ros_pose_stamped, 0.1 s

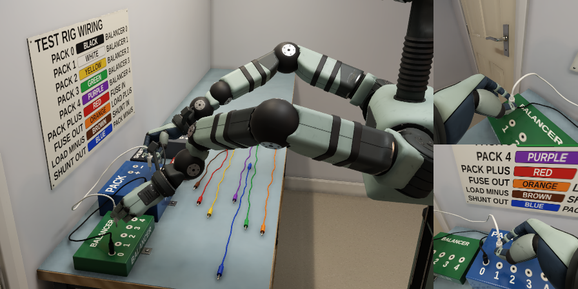R 694 3 157, 13 71 -70, 99 -17 1, 2, tips 13 28 104, 13 49 105, 5 38 55, -8 35 48. L 693 242 130, 70 -18 -69, -26 -97 -1, 1, tips 12 -30 104, 13 -50 105, 6 -38 54, -8 -36 48. Base. Camera 306 1051 678, 17 -90 -40, -98 -19 1
right_pose: {position: {x: 0.6937, y: 0.0034, z: 0.1565}, orientation: {x: -0.704, y: -0.594, z: -0.300, w: 0.249}}
right_gripper: {position: 0.0022}
right_thumb: {thumb_x: 0.0125, thumb_y: 0.0282, thumb_z: 0.1041}
right_index: {index_x: 0.0133, index_y: 0.0485, index_z: 0.1053}
right_middle: {middle_x: 0.0054, middle_y: 0.0376, middle_z: 0.0545}
right_ring: {ring_x: -0.0081, ring_y: 0.0352, ring_z: 0.0481}
left_pose: {position: {x: 0.6925, y: 0.2421, z: 0.1300}, orientation: {x: 0.910, y: -0.122, z: 0.393, w: 0.048}}
left_gripper: {position: 0.0015}
left_thumb: {thumb_x: 0.0121, thumb_y: -0.0297, thumb_z: 0.1044}
left_index: {index_x: 0.0132, index_y: -0.0498, index_z: 0.1051}
left_middle: {middle_x: 0.0057, middle_y: -0.0377, middle_z: 0.0545}
left_ring: {ring_x: -0.0083, ring_y: -0.0360, ring_z: 0.0482}
base: {forward: 0.0000, left: 0.0000, turn_left: 0.000}

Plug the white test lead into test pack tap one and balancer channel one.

right_pose: {position: {x: 0.6957, y: 0.0025, z: 0.1392}, orientation: {x: -0.704, y: -0.593, z: -0.301, w: 0.249}}
right_gripper: {position: 0.0000}
right_thumb: {thumb_x: 0.0127, thumb_y: 0.0344, thumb_z: 0.1025}
right_index: {index_x: 0.0146, index_y: 0.0427, index_z: 0.1032}
right_middle: {middle_x: 0.0054, middle_y: 0.0376, middle_z: 0.0543}
right_ring: {ring_x: -0.0081, ring_y: 0.0352, ring_z: 0.0492}
left_pose: {position: {x: 0.6939, y: 0.2410, z: 0.1065}, orientation: {x: 0.910, y: -0.123, z: 0.392, w: 0.048}}
left_gripper: {position: 0.0000}
left_thumb: {thumb_x: 0.0130, thumb_y: -0.0358, thumb_z: 0.1025}
left_index: {index_x: 0.0142, index_y: -0.0434, index_z: 0.1031}
left_middle: {middle_x: 0.0057, middle_y: -0.0378, middle_z: 0.0544}
left_ring: {ring_x: -0.0083, ring_y: -0.0349, ring_z: 0.0492}
base: {forward: 0.0001, left: -0.0001, turn_left: 0.000}
